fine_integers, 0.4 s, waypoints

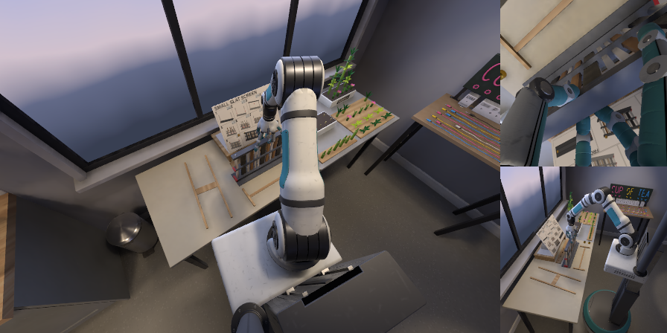R 601 -206 247, -2 0 -100, 99 16 -2, 26, tips 0 -22 147, 91 -30 145, 12 16 146, -12 16 146, -89 -29 145. Base. Camera 8 157 1015, 50 -22 -83, -41 -91 0
60077,-20586,24745,-20316,-23764,184,2566,0,-2173,14658,9131,-3014,14459,1245,1613,14629,-1236,1622,14558,-8855,-2856,14499,0,0,0

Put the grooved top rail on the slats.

60203,-20527,24610,-20316,-23761,192,1069,0,126,13158,9171,-3011,14437,1346,-189,13828,-1335,22,13859,-8952,-2878,14496,16,8,0
